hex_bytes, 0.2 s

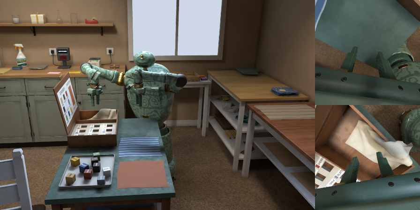R -445 680 1944, -3 100 0, 50 2 87, 41. L -126 658 1891, 1 100 0, -43 0 91, 44. Base. Camera 834, 0 33 94, 100 -1 0

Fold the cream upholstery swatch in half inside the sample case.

824753888806804649A0A9158E084F7FE7FC8EC9A2800800800
